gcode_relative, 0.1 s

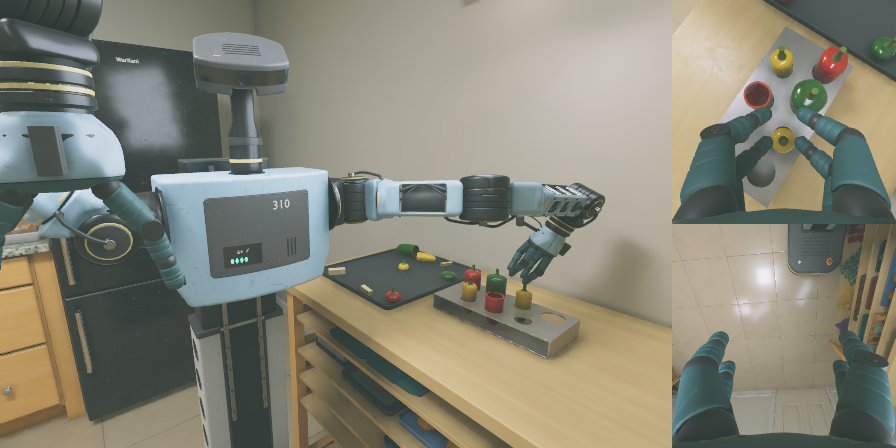R 382 -249 1219, 0 0 -100, 0 100 0, 112, tips 19 -66 131, 19 66 131, -19 66 131, -19 -66 131. L 258 628 995, -40 -29 -87, -59 81 0, 25, tips 19 21 131, 19 -20 131, -19 -20 131, -19 20 131. Base. Camera 717 -216 1330, -82 52 -23, 54 84 -1

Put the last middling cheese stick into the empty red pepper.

T2 G91 G1 X-11.3 Y-6.3 Z7.9 A-0.2 B-1.0 C-0.8 S26.6
